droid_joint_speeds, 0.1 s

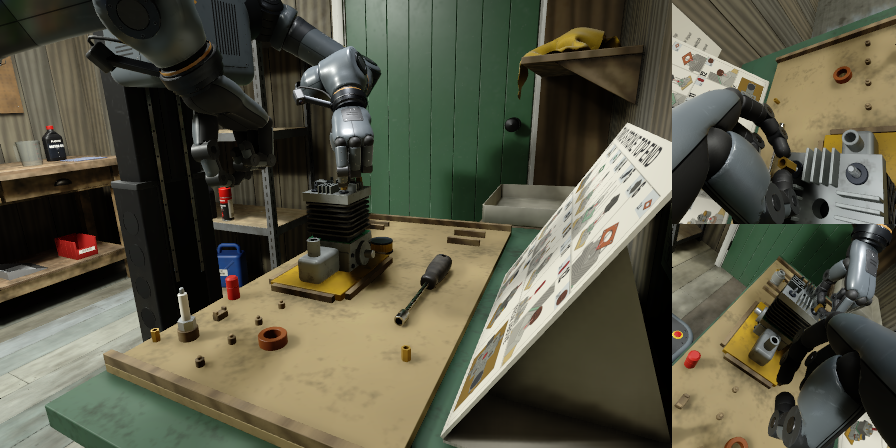R joints 11 62 -12 109 98 -83 -67, 464 -288 216, 0 0 -100, -5 100 0, 0, tips 17 34 107, 25 58 109, 6 44 75, -13 40 67. L joints 45 39 -71 112 35 -55 34, 485 -54 177, -2 1 -100, -62 78 2, 3, tips 17 -33 107, 25 -60 109, 6 -45 64, -14 -43 57. Torso joints 799. Base. Camera 848 -650 301, -53 81 -26, 84 54 -5

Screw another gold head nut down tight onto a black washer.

[0.01, 0.00, -0.01, 0.01, -0.01, 0.00, 0.02, 1.00, 0.000, 0.000, 0.000, 0.000, 0.000, 0.000, 0.000, 0.000, 0.000, 0.000, 0.000, 0.000, -0.43, -0.70, 0.10, -0.17, -1.29, -1.49, 1.92, 1.00, 0.010, -0.026, -0.001, 0.000, 0.027, 0.000, 0.000, 0.010, 0.109, 0.000, 0.030, 0.089, 0.000, 0.000, 0.000, 0.00]
